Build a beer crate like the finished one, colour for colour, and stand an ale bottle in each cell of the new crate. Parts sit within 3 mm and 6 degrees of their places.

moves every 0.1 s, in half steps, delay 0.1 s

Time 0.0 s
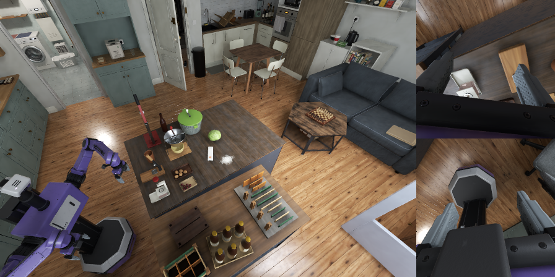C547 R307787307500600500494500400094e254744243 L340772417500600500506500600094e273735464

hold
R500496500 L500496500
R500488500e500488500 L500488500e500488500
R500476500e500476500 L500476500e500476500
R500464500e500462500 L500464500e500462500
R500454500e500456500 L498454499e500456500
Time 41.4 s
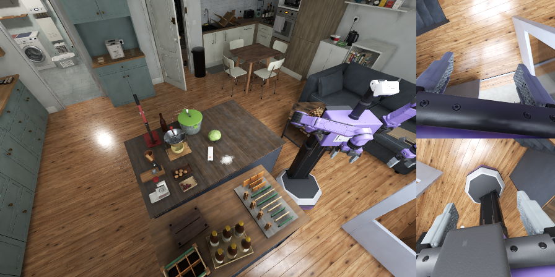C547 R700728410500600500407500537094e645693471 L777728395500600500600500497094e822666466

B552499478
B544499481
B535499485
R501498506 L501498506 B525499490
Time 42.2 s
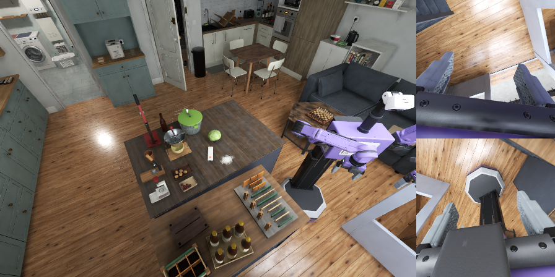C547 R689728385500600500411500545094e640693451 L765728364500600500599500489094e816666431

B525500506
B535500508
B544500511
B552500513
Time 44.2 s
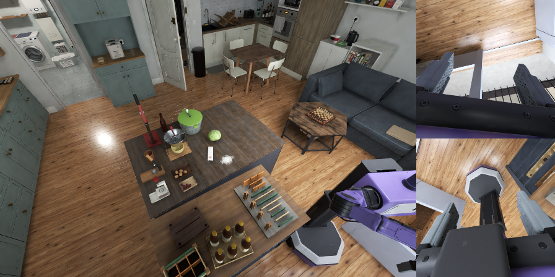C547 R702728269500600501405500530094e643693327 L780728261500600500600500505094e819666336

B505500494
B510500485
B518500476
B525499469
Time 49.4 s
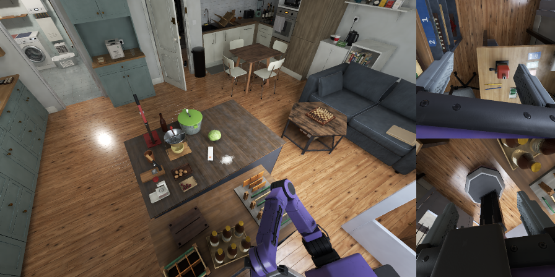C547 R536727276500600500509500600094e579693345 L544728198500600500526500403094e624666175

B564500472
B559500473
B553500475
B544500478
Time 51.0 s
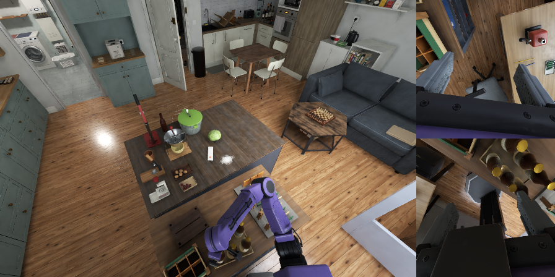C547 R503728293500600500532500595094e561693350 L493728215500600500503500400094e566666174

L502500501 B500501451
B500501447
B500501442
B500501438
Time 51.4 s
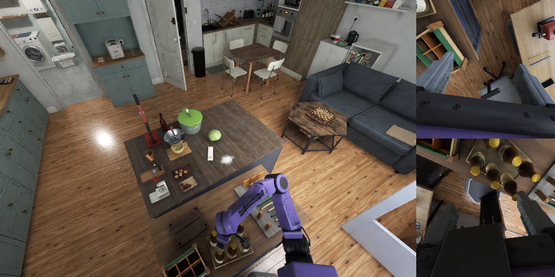C547 R513728307500600500545500589094e578693355 L492728231500600500489500401094e558666180

B500501434
B500501431
L502500501 B501501428
R502500501 B501501425
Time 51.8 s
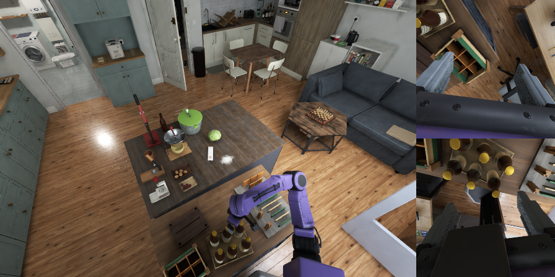C547 R529728323500600500561500579094e602693358 L493728253500600500470500405094e548666190

B500501421
B500501418
B501501417
L503498499 B501501416
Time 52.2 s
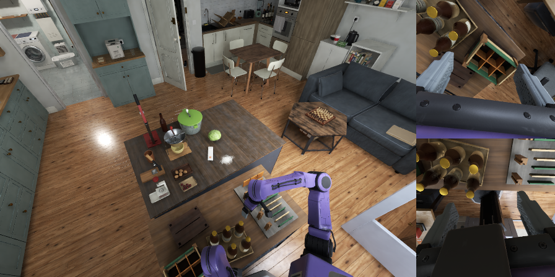C547 R551728339500600500578500563094e631693356 L500728279500600500449500414094e540666205

B501501414
B501501413
B501501412
B500501412
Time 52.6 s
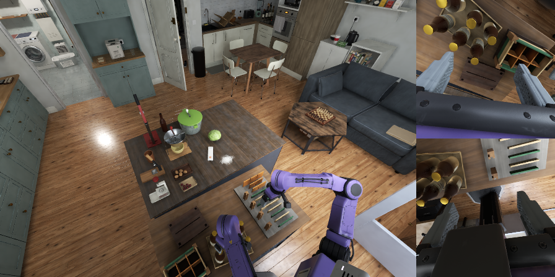C547 R579728349500600500591500541094e660693346 L515728304500600500429500430094e534666222

B500501412
B501501413
B502501414
B501501414
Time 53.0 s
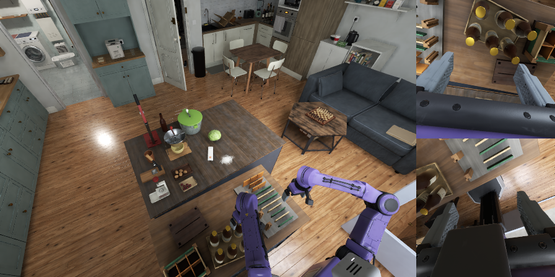C547 R610728352500600500599500516094e687693328 L536728325500600500413500451094e533666241

B501501415
B501501418
B501501421
B501502423
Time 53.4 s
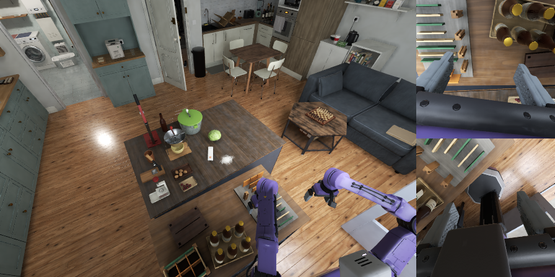C547 R638728348500600500600500491094e708693305 L560728340500600500403500474094e537666259

B501502426
B501502429
B501502432
B501502436
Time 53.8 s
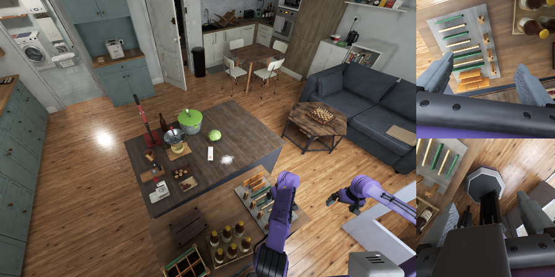C547 R662728337500600500595500469094e720693280 L585728347500600500400500496094e544666274

B501502440
L498500499 B501502445
R497500501 B501502450
B500502454
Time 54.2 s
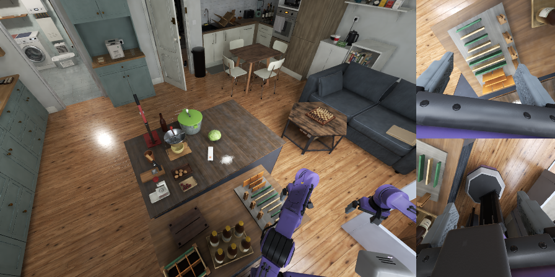C547 R680728325500600500588500453094e727693259 L605728349500600500401500514094e552666284

B500502459
B500502465
L498498499 B501502470
B500502474
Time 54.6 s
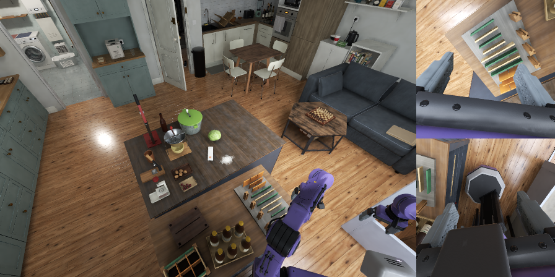C547 R690728316500600500582500442094e729693244 L619728348500600500403500526094e558666290

B500502479
B500502486
R497498501 L497500501 B501502492
hold
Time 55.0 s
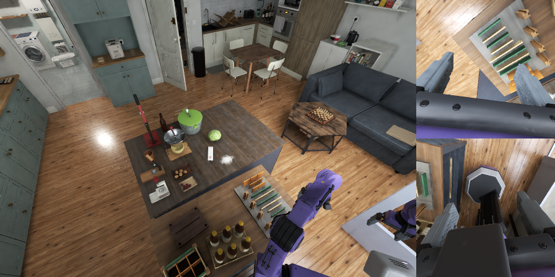C547 R695728310500600500578500437094e729693236 L626728347500600500405500532094e562666293

hold
hold
L499500497
hold
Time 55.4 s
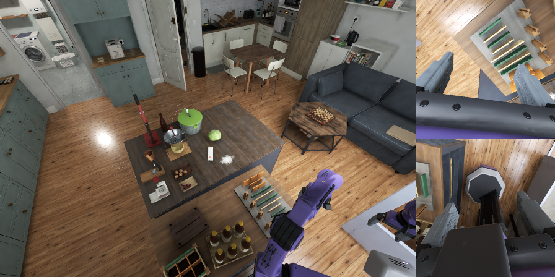C547 R696728310500600500577500437094e729693235 L627728347500600500406500533094e562666294

hold
hold
hold
B500500500
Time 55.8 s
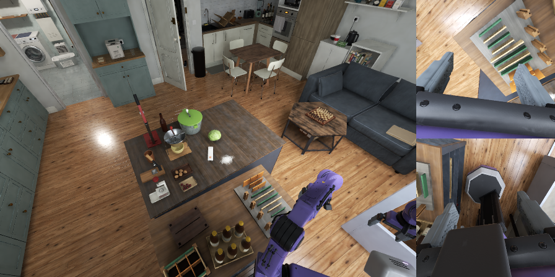C547 R696727310500600500577500437094e729693236 L627728347500600500406500533094e562666293

L495500504500504500500
L486498515500512500500e482504517
L469496530498522499500e466510535
L452496550498532496500e445516553
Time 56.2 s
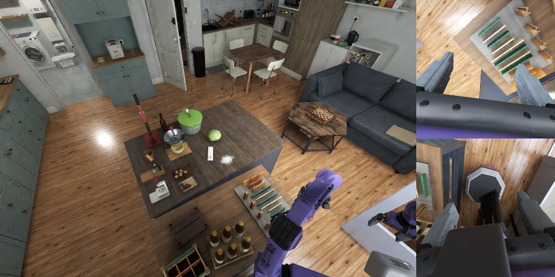C547 R696727310500600500577500437094e729693235 L625727348500600500407500537094e561666294

L432500570498540496500e429526567
L412508586500546496500e415540574
L395518599502548497500e406554578
L378530607504548498500e399568573
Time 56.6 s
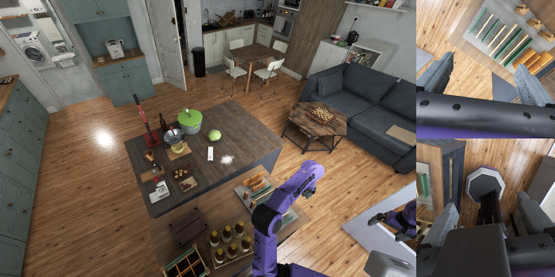C547 R696728310500600500577500437094e729693236 L612728362503600499420503560094e549671306

L362544609504544498500e396578567
L351558605504540500500e399586555
L347566592503534502500e406586540
L353570575502528504500e417582526
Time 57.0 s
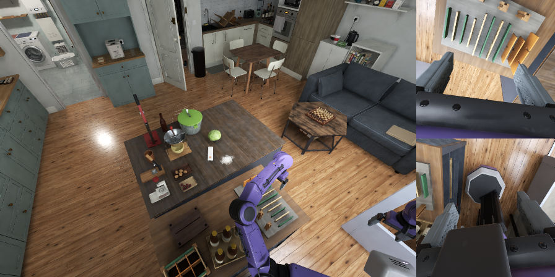C547 R696728310500600500577500437094e729693235 L586737382504600500441503580094e530685319

L368564556501520506500e431572516
L393554539501514506500e446558506
L427538522501510506500e465540504
L462520511
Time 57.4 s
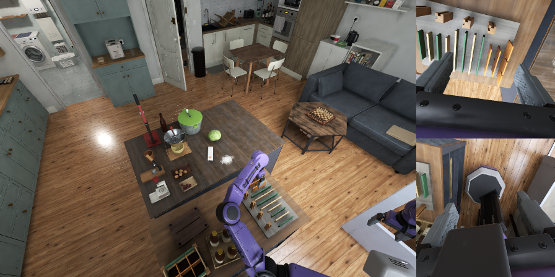C547 R695727310500600500577500437094e729693235 L562748392502600500451501587094e516699323

hold
hold
hold
hold
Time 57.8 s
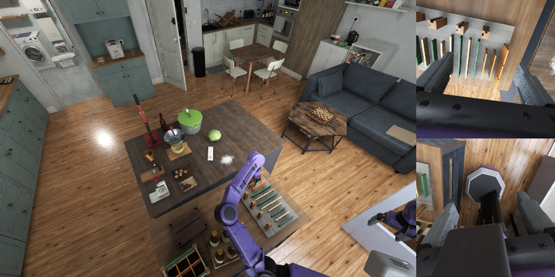C547 R696728310500600500577500437094e729693236 L559750393500600500453500588094e513702323

hold
L498524499
L500550500
L500572500
L500578500
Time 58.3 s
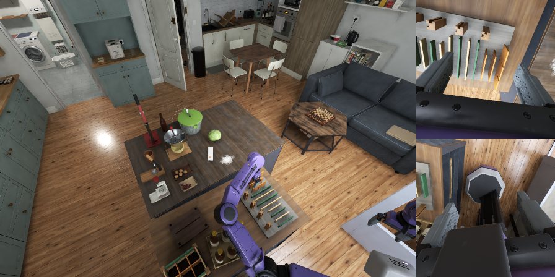C547 R696727310500600500577500437094e729693236 L559754393500600500453500588094e513703323

L500582500
L500584500e489534510
L500584500
L498584499
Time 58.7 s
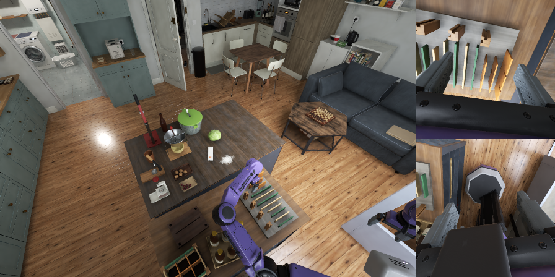C547 R696727310500600500577500437094e729693236 L559769393500600500453500588094e511708324

L500582500
L501580498500500500460
L501576498500500500460
L499566497500500500465e501526510
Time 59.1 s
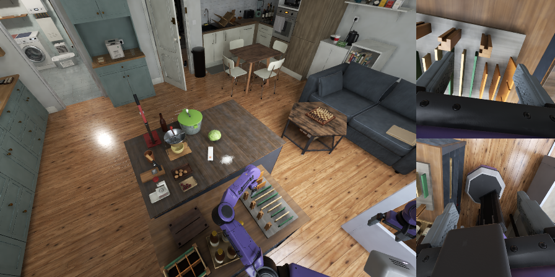C547 R696727310500600500577500437094e729693236 L559785393500600500453500588077e511713327

L500542500
hold
L500502500
hold
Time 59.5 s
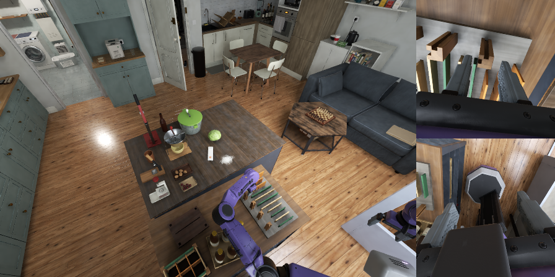C547 R696728310500600500577500437094e729693236 L559794393500600500453500588042e511716328

hold
L500518500
L500536500502500501500
L500548500
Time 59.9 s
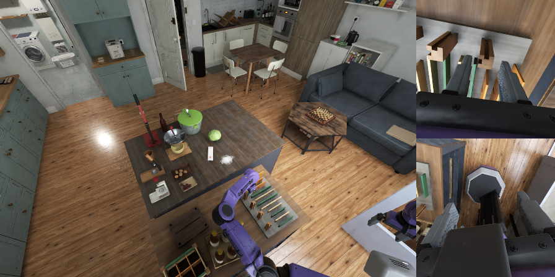C547 R696727310500600500577500437094e729693236 L559795393500600500453500588042e511717328

L502544501
L500532500
L500516500
hold
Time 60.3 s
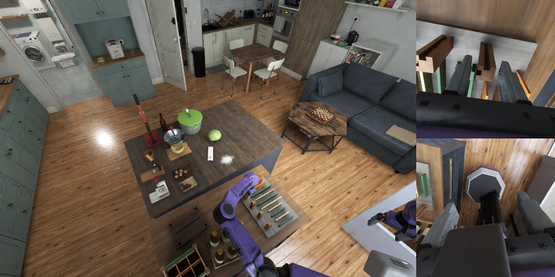C547 R696727310500600500577500437094e729693236 L559803393499600500453500588042e512719330

hold
hold
L500500500500500500460
L500500500500500500460
L500500500500500500465
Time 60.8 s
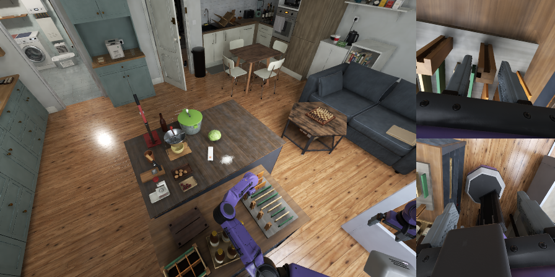C547 R696727310500600500577500437094e729693236 L559804393500600500453499588035e512719330

hold
L500488500
L500468500
L500436500
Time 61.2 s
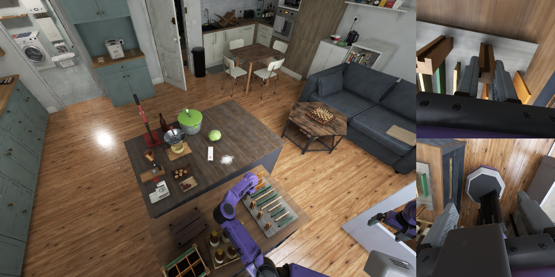C547 R696728310500600500577500437094e729693236 L559802393500600500453499588024e512719330

L498406499e487476483
L480396494
L448406488
L415440484500498500500
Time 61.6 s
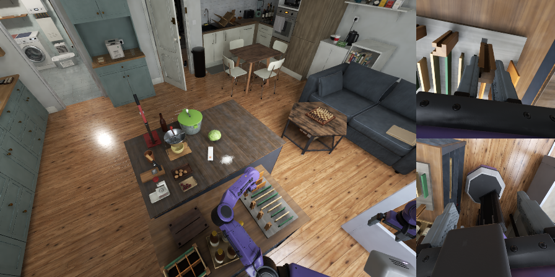C547 R696728310500600500577500437094e729693236 L557786392500600501453499588024e510715326

L391476481497496501500
L379504478497496501500
L373516476499496502500
L374520475499496502500
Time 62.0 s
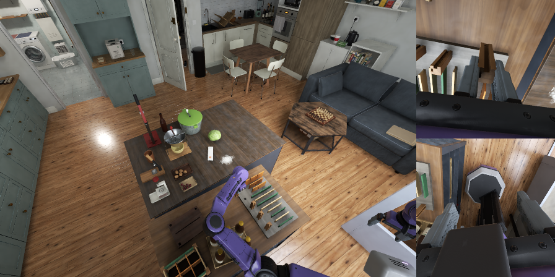C547 R695727310500600500577500437094e729693236 L537781389500600500451500587024e499718317

L377520474499496502500
L376518476499496502500
L376518476499496502500
L375520477499496502500
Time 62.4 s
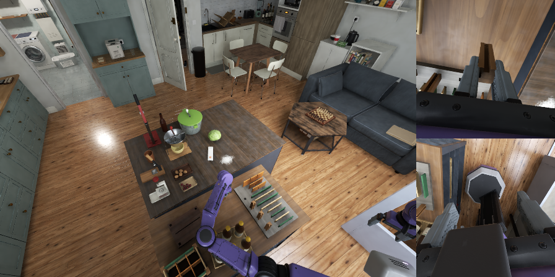C547 R696727310500600500577500437094e729693236 L514784384500600501449500586024e489731305

L376520476499496502500
L374518475499496502500e489546465
L374518475499496502500
L374520475499496502500
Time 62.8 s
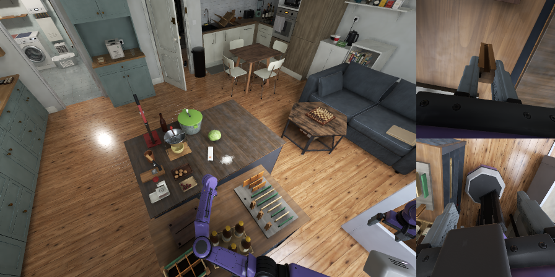C547 R696728310500600500577500437094e729693236 L491788380500600500447500585024e486743297

L377520477499496502500
L394524480
L421530486500496500500
L452528491
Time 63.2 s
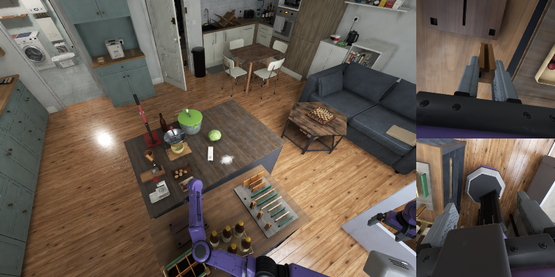C547 R695727310500600500577500437094e729693235 L470792376501600500445501584024e485746294

L477522495
L492514497501500503500
L498506499
hold
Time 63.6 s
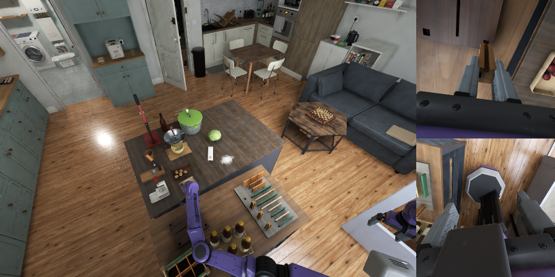C547 R696727310500600500577500437094e729693236 L466796375500600500444500583024e485747294

hold
L497512501
L497522501
L497524501
L500518500
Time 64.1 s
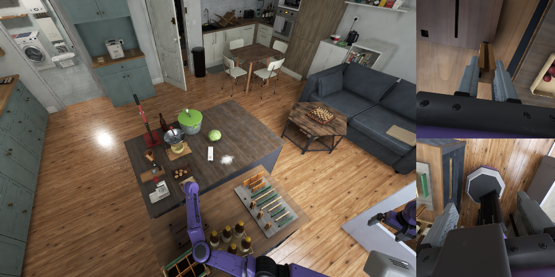C547 R696727310500600500577500437094e729693236 L465798375500600500444500583024e485748294

L500516500
L501518498e502510501
L500520500
L500522500
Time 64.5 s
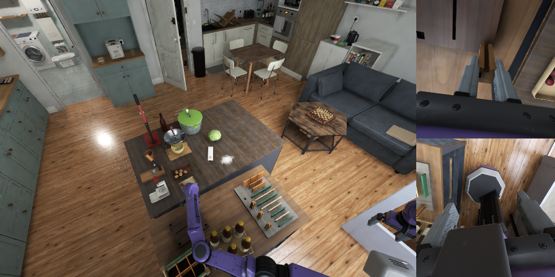C547 R696727310500600500577500437094e729693236 L465801375500600500444500583024e485748294

hold
hold
L500504500
hold
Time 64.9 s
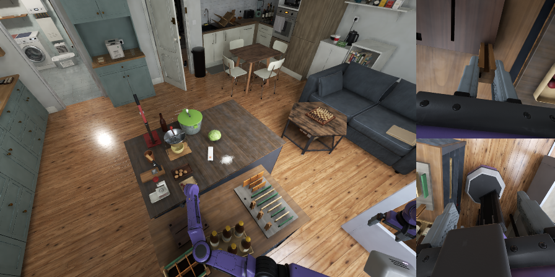C547 R696727310500600500577500437094e729693236 L466804375500600500444500583024e486749294

hold
L498504499500500500513
hold
hold
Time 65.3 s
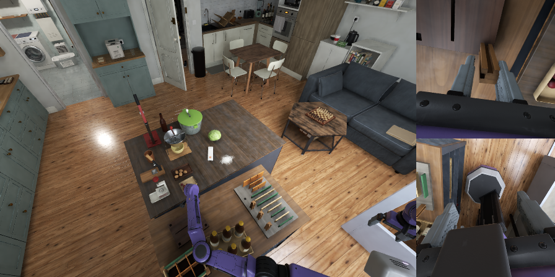C547 R696728310500600500577500437094e729693236 L465804375500600501444499583037e486749294

hold
L500500500498500499500
L500484500
L502460501
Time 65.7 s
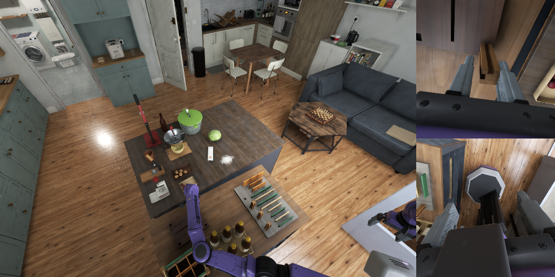C547 R696727310500600500577500437094e729693236 L465804375500600500444500583037e486749294

L504428500
L514406500
L542406498
L572422498500502500506
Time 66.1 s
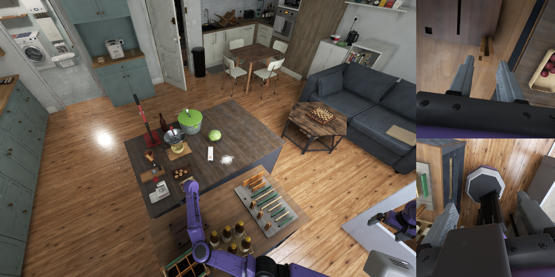C547 R696727310500600500577500437094e729693236 L467790375500600500444500583037e485747294

L599454501
L613482501498504499500
L619502499498504499500
L620512498498504499500
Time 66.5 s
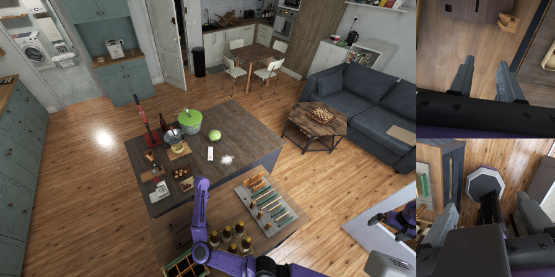C547 R696727310500600500577500437094e729693236 L485782375500600500446500584043e485746293

L621516499
L621518499498504499500
L621520499
L621520499501504498500
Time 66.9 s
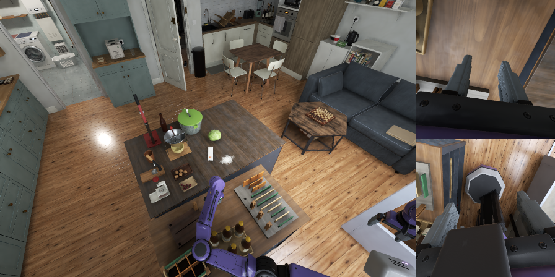C547 R696727310500600500577500437094e729693236 L507785375499600500448500585043e485743295

L621518499501504498500
L621518499
L620518498499504497500
L620518498
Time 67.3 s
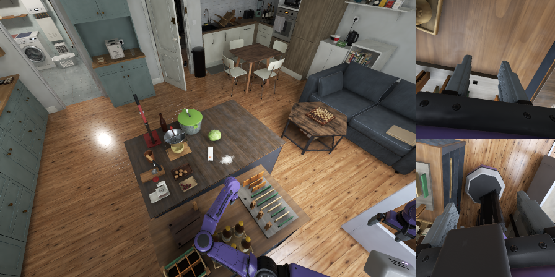C547 R696727310500600500577500437094e729693236 L529788375499600500449499586043e487736302

L621518499499504497500
L621518499e551430565
L619518499500504500500e560434566
L614516499
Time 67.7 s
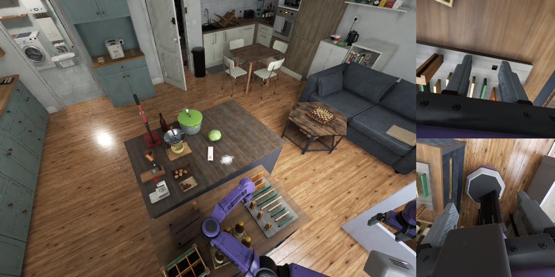C547 R696727310500600500577500437094e729693236 L552792375499600500451500587043e494725313

L595514499501502498500
L569512499
L538508500
L514502500
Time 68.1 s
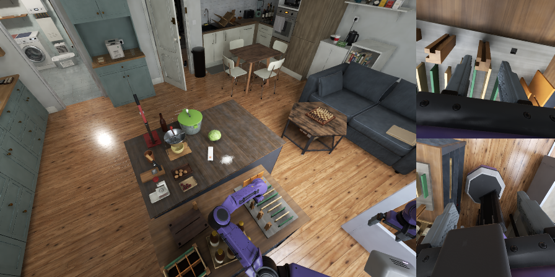C547 R696728310500600500577500437094e729693236 L568794375499600500452500588043e505716323

hold
hold
hold
L502520501500502500500
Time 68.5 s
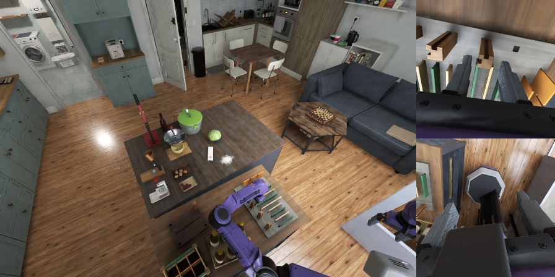C547 R695727310500600500577500437094e729693236 L569794375500600500452500588043e506716324

L500538500
L500550500
L500544500
L500530500500502500500
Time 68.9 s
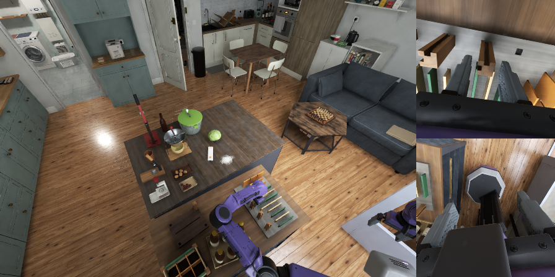C547 R696727310500600500577500437094e729693236 L569801375500600500453500588043e507717325

L500516500
hold
hold
hold
L500500500500500500460
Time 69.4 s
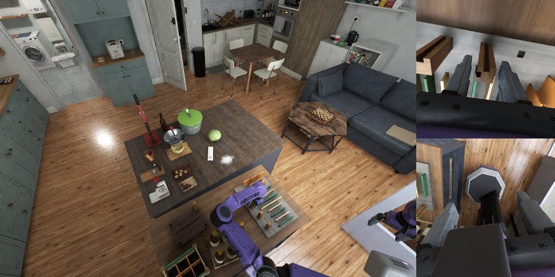C547 R696727310500600500577500437094e729693236 L569804375500600500454500589043e508718326

L500500500500500500460
L500500500500500500462
hold
L498490499
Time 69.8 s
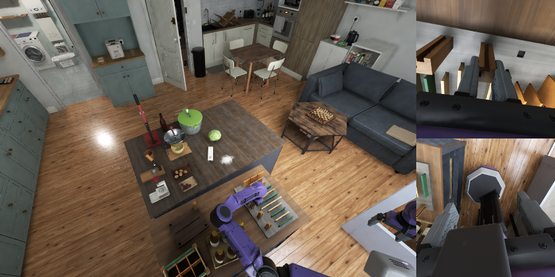C547 R696727310500600500577500437094e729693236 L569804375500600500454500589024e508718326

L498472499
L498440499e488488485
L498410499500498500500e486482481
L483396497500494500500e478482472
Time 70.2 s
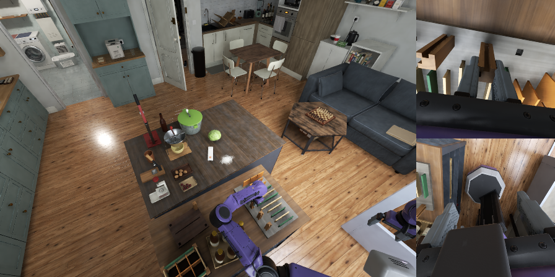C547 R696728310500600500577500437094e729693236 L569799375500600500454500589024e507717325

L456402491500486500500e462494459
L424430485499476502500
L399466481499466502500
L385496477497462501500
